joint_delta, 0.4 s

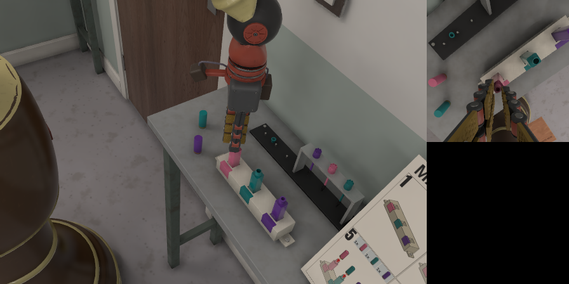R joints 37 19 32 91 0 38 1, 479 -343 111, 0 0 -100, -62 -79 0, 12. Torso joints 261. Base. Camera 92 -730 729, 43 50 -76, 81 -59 7

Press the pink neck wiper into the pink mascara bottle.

R500496499502500503500499 B500500500
